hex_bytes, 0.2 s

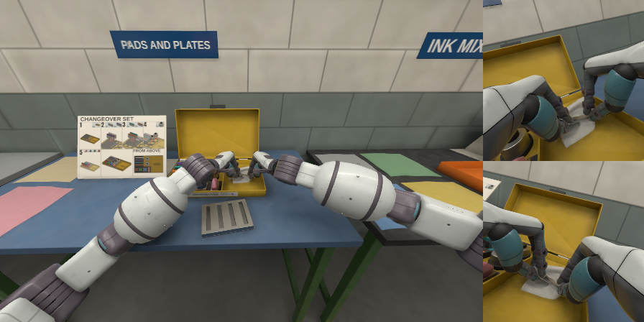R 43 406 627, -37 84 39, -7 -44 90, 0, tips 18 42 153, 27 55 152, 6 60 153. L -26 404 627, 37 85 39, -7 44 -90, 0, tips 18 -45 152, 31 -57 153, 5 -60 154. Base. Camera 1301, 0 48 88, 100 0 0

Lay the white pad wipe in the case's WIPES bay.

8027C97EA800800800FFF8008008008008008008008008007FF83A7F2800800800FFF800800800800800800800800800800800800
